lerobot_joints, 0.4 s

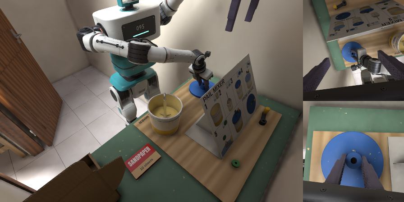R joints 92 -14 -112 66 -72 46 -14, 428 235 41, 1 42 -91, 100 -3 0, 39. L joints 138 12 -134 43 -38 107 -161, 536 211 433, 0 0 -100, 0 -100 0, 128. Torso joints 397. Camera 831 -446 657, -59 41 -70, 62 78 -7
{"right_j1.pos": 92.0, "right_j2.pos": -14.2, "right_j3.pos": -112.4, "right_j4.pos": 66.2, "right_j5.pos": -72.4, "right_j6.pos": 45.6, "right_j7.pos": -13.6, "right_grip.pos": 30, "left_j1.pos": 137.9, "left_j2.pos": 12.3, "left_j3.pos": -134.3, "left_j4.pos": 42.6, "left_j5.pos": -38.1, "left_j6.pos": 107.0, "left_j7.pos": -160.6, "left_grip.pos": 100, "t1.pos": 397.4}

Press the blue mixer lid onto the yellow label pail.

{"right_j1.pos": 101.9, "right_j2.pos": -7.9, "right_j3.pos": -111.3, "right_j4.pos": 78.6, "right_j5.pos": -72.9, "right_j6.pos": 45.5, "right_j7.pos": -0.6, "right_grip.pos": 23, "left_j1.pos": 137.9, "left_j2.pos": 12.2, "left_j3.pos": -134.3, "left_j4.pos": 42.7, "left_j5.pos": -38.1, "left_j6.pos": 107.0, "left_j7.pos": -160.5, "left_grip.pos": 100, "t1.pos": 397.5}
